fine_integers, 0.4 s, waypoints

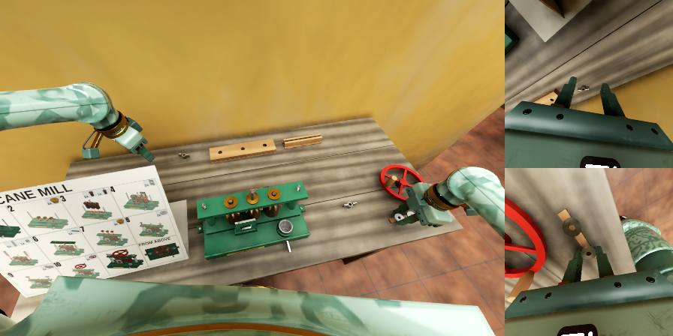R 377 -446 25, -2 17 -99, -100 1 2, 26. L 481 360 151, 13 -7 -99, 49 87 0, 46. Base. Camera 125 4 621, 57 4 -82, 6 -100 0
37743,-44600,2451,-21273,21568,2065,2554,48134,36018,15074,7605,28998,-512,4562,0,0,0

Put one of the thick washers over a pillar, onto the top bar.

37460,-41162,9577,-21277,21571,2077,8,48123,36026,15085,7604,28995,-512,4562,6,-11,-1
